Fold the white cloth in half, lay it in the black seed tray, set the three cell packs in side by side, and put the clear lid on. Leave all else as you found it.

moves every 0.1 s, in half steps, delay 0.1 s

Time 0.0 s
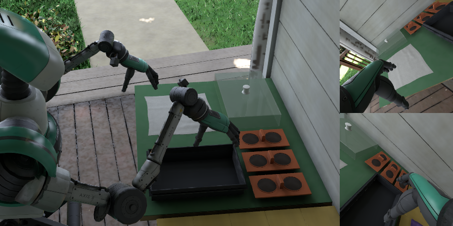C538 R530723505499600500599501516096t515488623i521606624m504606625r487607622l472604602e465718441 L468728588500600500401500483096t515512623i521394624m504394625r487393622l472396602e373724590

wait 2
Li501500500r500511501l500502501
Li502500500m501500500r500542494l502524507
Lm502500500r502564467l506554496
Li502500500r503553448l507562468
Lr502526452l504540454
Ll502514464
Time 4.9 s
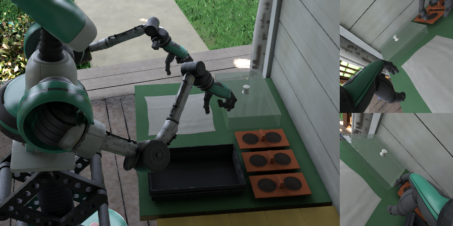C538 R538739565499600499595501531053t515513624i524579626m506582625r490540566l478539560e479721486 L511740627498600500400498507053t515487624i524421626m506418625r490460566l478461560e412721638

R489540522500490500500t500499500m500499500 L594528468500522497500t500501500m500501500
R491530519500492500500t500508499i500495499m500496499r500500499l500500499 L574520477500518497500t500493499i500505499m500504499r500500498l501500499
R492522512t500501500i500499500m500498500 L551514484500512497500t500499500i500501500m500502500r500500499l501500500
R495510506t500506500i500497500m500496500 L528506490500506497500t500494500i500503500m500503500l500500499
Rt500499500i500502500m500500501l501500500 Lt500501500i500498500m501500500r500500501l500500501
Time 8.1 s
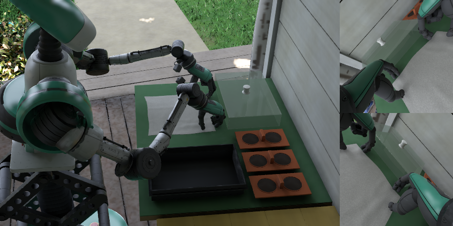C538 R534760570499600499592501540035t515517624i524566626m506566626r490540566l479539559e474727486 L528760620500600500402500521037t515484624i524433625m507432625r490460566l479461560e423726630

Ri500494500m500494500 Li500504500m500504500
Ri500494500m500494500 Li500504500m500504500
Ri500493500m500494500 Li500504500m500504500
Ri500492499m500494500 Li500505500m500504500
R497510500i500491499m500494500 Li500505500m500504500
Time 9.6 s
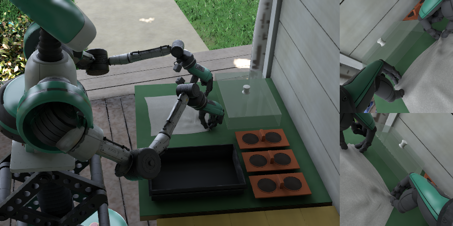C538 R534759570499600499592501540000t515531623i522545623m506544623r490540563l479539556e473727485 L528760620499600500402500521019t515482624i524445626m507451625r490460566l479461560e423726630

R483468498t501512497i499494498m500494498l500500498 L482468500t501484498i498513497m499504497r500500497l500500497
R470460495t501513497r500500497l500500498e503498487 L469460496t501480496i497513496m499506496
R467464495l500500498 L467466495i498509497m499506497r500500497
R476474497t501515496r500501497l500501498 L474472496t499501502i502498501m500499503r500500502l500500502
R487488499r500501497l500501498 L486486498t499501502
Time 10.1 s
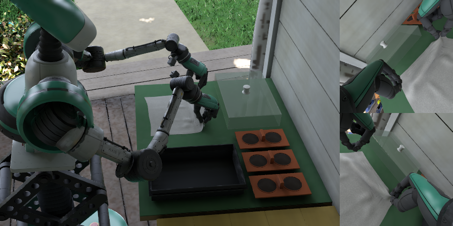C538 R527751569500600499592500540000t516531624i524544624m507544624r490540559l479540553e474727484 L521751619500600500402500521000t515467623i523456623m505456624r490460564l479461558e418724634

Rl500501498 Lt500499502i501494502m501493503
Rr500501498 Lt500495501
Rl500501499 L503496500t500496500i501487502m500490500
Rr500501499l500501499 L518488500t500503500i502485501m500486500
Rr499501499 L533482502t500510500i501482501m500483500
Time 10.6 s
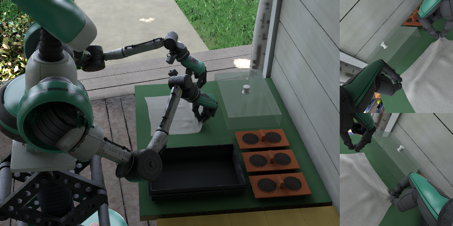C538 R527751569500600499592501540000t516532624i524544624m507544624r490541557l478542551e474727484 L523750619499600500402500521004t515465624i524446625m506445625r490460566l478461559e420724633

Rr499502499 L537482503t500516500i500483500m500482500
L530486502t500516500i499482500m500484500
L517492502
hold
hold
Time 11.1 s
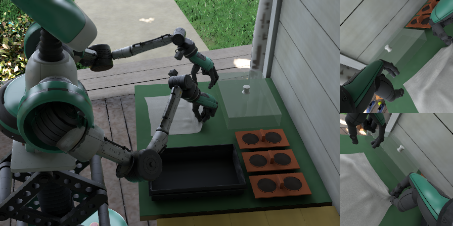C538 R527751569500600499592501540000t516532624i524544624m507544624r490543556l478542551e474727484 L529747620499600500402499521045t515483624i523423625m506423625r490460566l478461559e426722632

hold
hold
hold
L495514493
L493530486
L493542481
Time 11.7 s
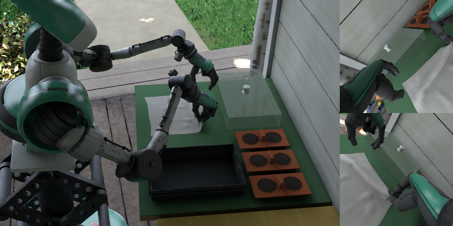C538 R527751569500600499592501540000t516532624i524544624m507544624r490543556l478542551e474727484 L529750618499600500402499521046t515484624i523423625m506423625r490460566l478461559e425723631

L492548482
L495540488
L497530495
L498522499
L498518499
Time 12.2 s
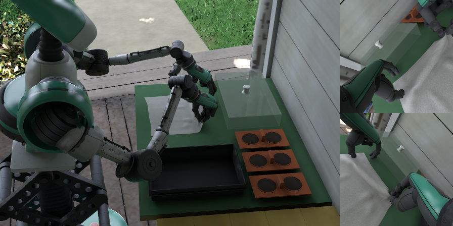C538 R527751569500600499592501540000t516532624i524544624m507544624r490543556l478542551e474727484 L527760616499600500402499521046t515484624i523423625m506423625r490460566l478461559e422726629

L500510500
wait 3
Lt500499500
hold
Lt501498500
Li501500500
Lt501496500i500503500m500502500
Lt500495500i500505500m500505500
hold
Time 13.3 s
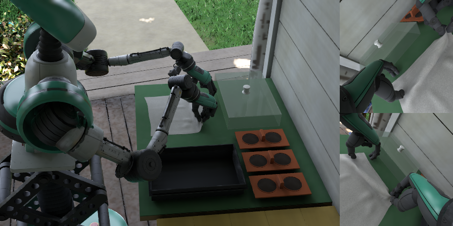C538 R527751569500600499592501540000t516532624i524544624m507544624r490543556l478542551e474727484 L527760616499600500402499521046t515484624i524423625m506424625r490460566l478461559e423727629

Li500505500m500504500
Lt500499500i500506500m500504500
Lm500504500
L498510499500500500500i500506500m500504500
Li500507499m500504500
L497510500i500507499m500504500
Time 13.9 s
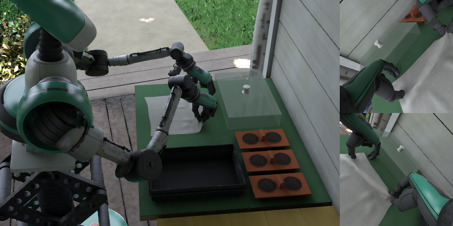C538 R527751569500600499592501540000t516532624i524544624m507544624r490543556l478542551e474727484 L528760616500600500402500521041t514485624i524427626m506432625r490460566l478461559e422727629

Li500508499m500504500
Li500505500m500504500
Li500504500m500504500
Li500504500m500504500
Li500505500m500505500
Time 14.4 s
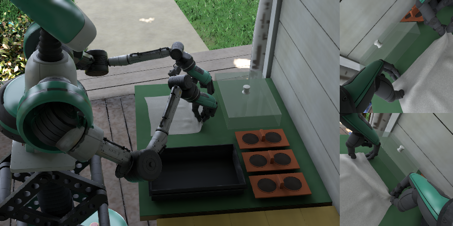C538 R527751569500600499592501540000t516532624i524544624m507544624r490543556l478542551e474727484 L528760616499600500402499521033t515485624i524436625m506439625r490460566l478461559e423727629

Li500505500m500505500
Li500506500m500505500
Li499507500m500505500
Li499508499m500505500
Li499509499m500505500
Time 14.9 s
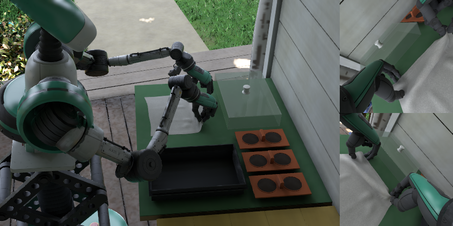C538 R527751569500600499592501540000t516532624i524544624m507544624r490543556l478542551e474727484 L528760616501600500402501521027t515484624i524439627m506445625r490460566l478461559e422727629

Li500510499m500505500
Lm500505500
Li499512498m500505500
R500498500 Lt500492499i498509497m500502499
Lt501484498i497511496m500504497r500500498l500500499
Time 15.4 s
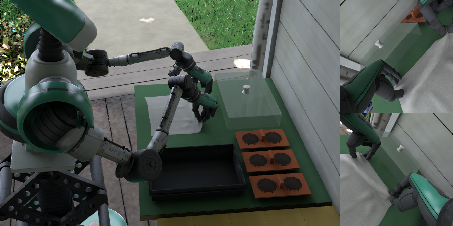C538 R527751569500600499592501540000t516532624i524544624m507544624r490543556l478542551e474727484 L528760616501600500402501521019t515483624i525446627m506452626r490460566l478461559e422727629

Lt502478496i497508496m499507495r500500497l501500497
Lt502478496i499505498m499508496
Lt502480496i500502499m499506498r500500497
Li500501499r500500497l501499498
Lt501484496i499502499l501500498
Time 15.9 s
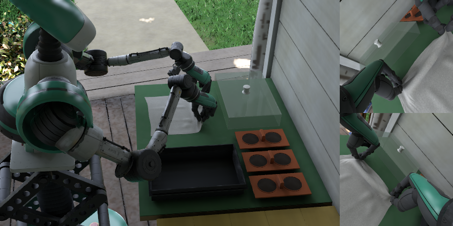C538 R527751569500600499592501540000t516532624i524544624m507544624r490543556l478542551e474727484 L527760616499600500402499521000t515471623i522459622m505459621r490460562l479461556e422727629

Lr500500497l500500498
L503506500t502484496l500500498
L503496500r500499497l500500498
L498482499l500499498
L484468497r500499498l500499498
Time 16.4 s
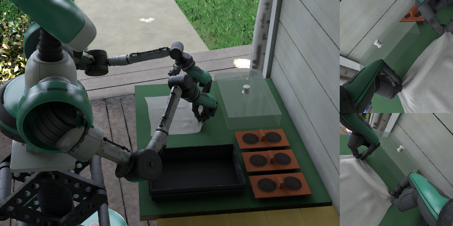C538 R527751569499600499592501540000t516532624i524544624m507544624r490543556l478542551e474727484 L527758615499600500402499521000t515470624i522457623m505459622r490459558l479460552e422726630

L469460496t501485495r500499498
L467464498l500499499
L474474496r499499499l500499499
L486486498r499498499
hold
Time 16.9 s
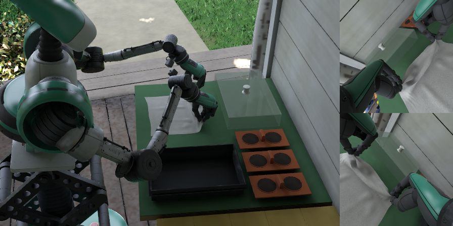C538 R527751569500600499592501540000t516532624i524544624m507544624r490543556l478542551e474727484 L520751615500600500402500521000t515469624i522457623m505459622r490458556l478458551e417725633

hold
hold
hold
R479488497 L479488500
R456476496 L456476502
R434470493501500498500 L434470503500500497500
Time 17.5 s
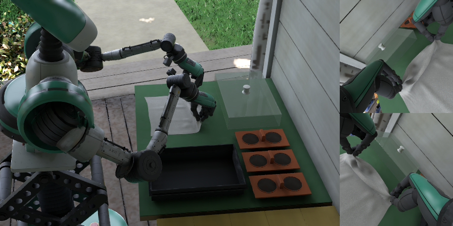C538 R521748568500600500592500540000t516532624i524544624m507544624r490543556l478542551e473728483 L514748615500600500402500521000t515469624i522457623m505459622r490457556l478458551e414724635

R422474493501500496500 L419474501498500496500
R414486492504500493500 L413488499498500493500
R413502490504500493500 L413502499497500492500e394490509
R417520491502500491500 L418518497497500492500e393498492
R426532494502500491500 L425532498497500492500e398504477
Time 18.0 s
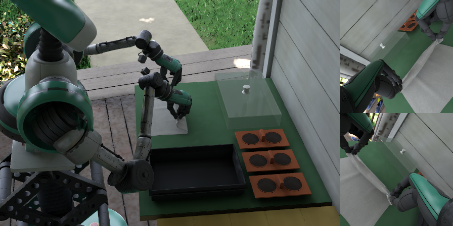C538 R499748566508600503591492540000t516532624i524544624m507544624r490543556l478542551e466735477 L492748615508600498402508520000t515469624i522457623m505459622r490457556l478458551e388721638

R433538495504500493500 L432540499497502492500e404510464
R439542494504500493500 L440542498498500493500e415512458
R454540495 L455540500500500494500e437504466
R471534496 L470534501e460502476
R487518499500498500500 L487520499
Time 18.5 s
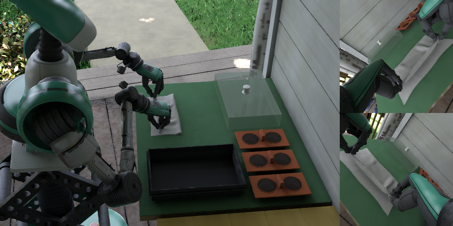C538 R487757565512599505591487539000t516532624i524544624m507544624r490543556l478542551e459740472 L480757615513599497403514521000t515469624i522457623m505459622r490457556l478458551e368723629

L497506500
R500500500500500500500
hold
R500500500i497495498
Rt500508497i500503500m499502499r500499502l500499501 Lt501491497i501496501m501494501r500501502l500501501
Rt500497500i501516503m501517501r500499503l501499503 Lt500503500i503482503m502480503r500501504l501502505
Rt499489501i502527503m500527502r500498508l501497506 Lt500511501i502474503m501470504r500502508l500501506
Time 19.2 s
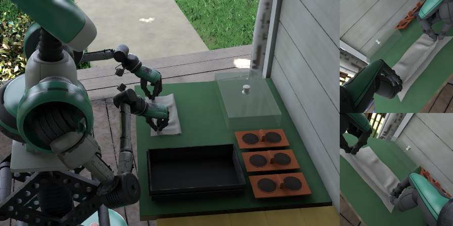C538 R486758565512599505591487540000t516532623i523545624m507546624r490542557l478541551e459740471 L480758615513599497403513521000t515467623i523455624m505456622r490457557l478459551e367723628

Rt500485502i501527502m500522501r500499505l501498507 Lt499515502i501476502m501476502r500501505l501502507
Rt500489501i500519498m499516500 Li499483500m500483501
Ri499509498r500500502l500500503 Lt500504500r500500502
Rr500500502
Lm500499500r500500502l500500501
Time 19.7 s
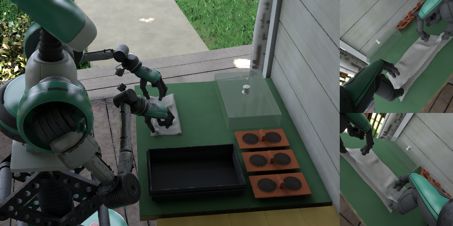C538 R486758565512599505591487540039t515519624i524574625m507574625r490541563l478539559e459740471 L480758615513599497403513521039t515481624i523427626m506426626r490459563l479461559e367723629

Rr500500502 Lr500500502
hold
Lr500501501
R500498500r500499501
hold
L500498500
hold
R500496500 L500496500
R503482500499500502500 L503482500500500503500
R508466499498500506500 L508466499500500506500
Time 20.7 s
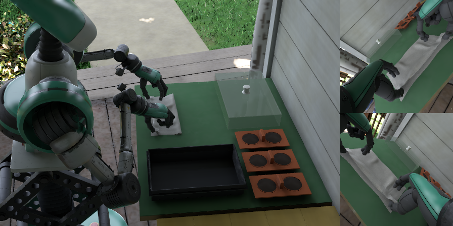C538 R487757565512599505591487540041t515519624i524574625m506574625r490540566l478539559e459740472 L480757615513599497403513521040t515481624i523426626m506425626r490460566l478461560e368723629

R529462504496498510500e527484521 L528462501502498510500
R553464506495498512500 L551464505502498513500
R566470507495498512500 L564470508502496513500
R566478507495496509500 L564478508504496511500
R553484506496496507500 L549484505503498508500
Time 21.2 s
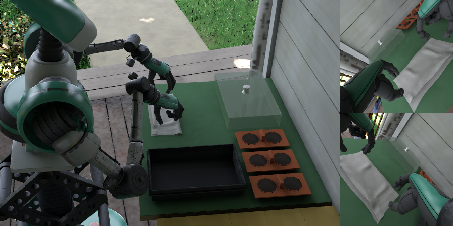C538 R498748566503600501591497542041t515519624i524574625m506574625r490540566l478539559e467735478 L491748616503600499402503519040t515481624i523426626m506425626r490460566l478461560e388719640

R536488502498498506500 L534486503502498504500
R516494500 L517492502
R504498501 L506496500500500500500
R500500500
hold
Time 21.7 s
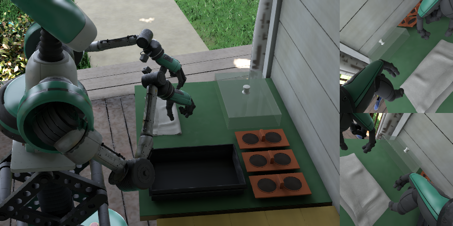C538 R504746567499600499590501543041t515519624i524574625m506574625r490540566l478539559e469733480 L497746617499600500402499518040t515481624i523426626m506425626r490460566l478461560e395718642

hold
hold
R498516499500502500500 L500516500
R497534497 L501534498500502500500
R497548497500504500500 L504546498500504500500
R500550497 L504548498
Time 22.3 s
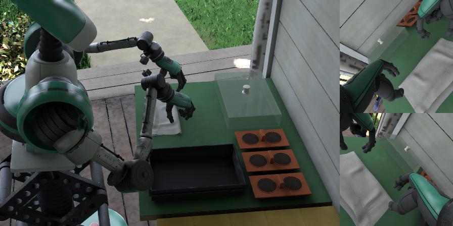C538 R504751566499600499591501542041t515519624i524574625m506574625r490540566l478539559e466735478 L497751617499600500402499519040t515481624i523426626m506425626r490460566l478461560e394720640

R498542499 L504540498
R498528499 L501528498
R498520499 L500522500
R500516500501502498500e500500494 L500518500
R500512500 L500510500
